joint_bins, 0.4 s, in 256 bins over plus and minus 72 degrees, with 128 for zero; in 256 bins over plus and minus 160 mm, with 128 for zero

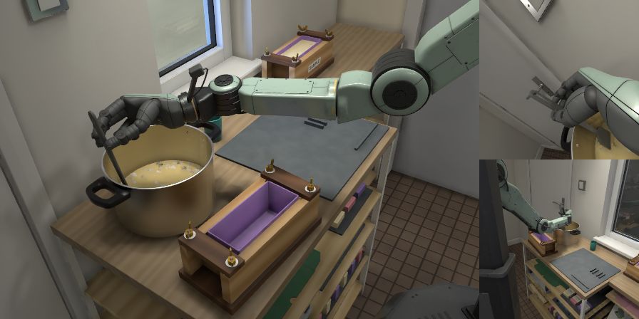R joints 30 37 49 82 -33 -4, 861 -255 236, 75 63 -20, 65 -76 2, 13, tips 19 38 149, 30 69 150, 8 70 149, -13 51 67. Torso joints 682. Base. Camera 757 498 703, -17 -78 -60, -97 24 -4

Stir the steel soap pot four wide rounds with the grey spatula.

126 110 165 88 120 178 0 128 128 128 128 128 128 128 128 128 128 128 128 128 128 128 128
